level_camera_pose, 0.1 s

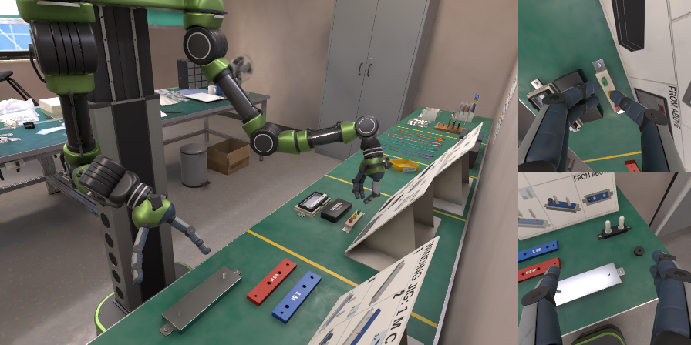R -160 451 504, 47 65 -60, -80 1 -61, 126, tips 0 -75 146, 12 74 147, -12 74 147. L 382 511 918, -6 100 4, 39 6 -92, 14, tips 0 16 145, 12 -15 146, -12 -15 146. Base. Camera 596, 2 43 90, 100 -5 0
R460613376547565440420501439126t500500500i500500500m500500500 L596628480494600504539506408014t500500500i500500500m500500500 B500500500

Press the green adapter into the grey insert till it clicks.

L595634480495600504539506408014
